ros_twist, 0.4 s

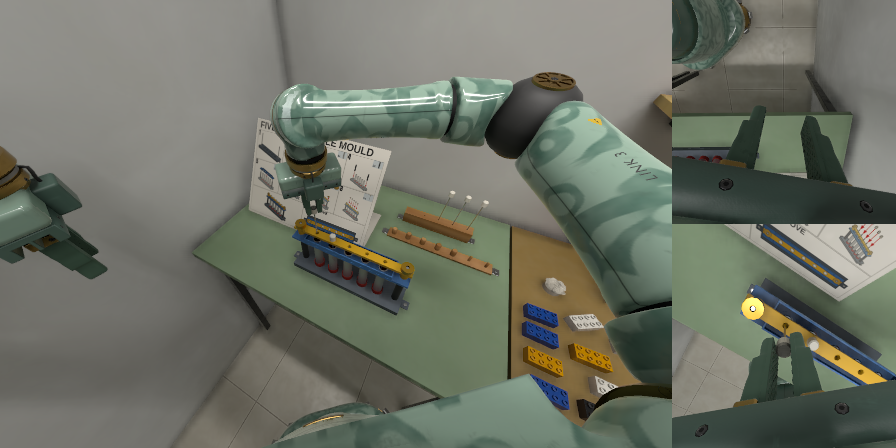R 501 -42 1039, 16 -3 -99, 9 -99 5, 13. L 380 283 1118, 0 1 -100, 80 59 0, 35. Base. Camera 141 -16 1380, 66 -14 -74, -21 -98 0

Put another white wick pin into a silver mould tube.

right_twist: {linear: {x: -0.001, y: 0.000, z: -0.129}, angular: {x: 0.00, y: 0.00, z: 0.00}}
right_gripper: {position: 0.010}
left_twist: {linear: {x: 0.000, y: 0.000, z: 0.000}, angular: {x: 0.00, y: 0.00, z: 0.00}}
left_gripper: {position: 0.035}
cmd_vel: {linear: {x: 0.000, y: 0.000}, angular: {z: 0.000}}
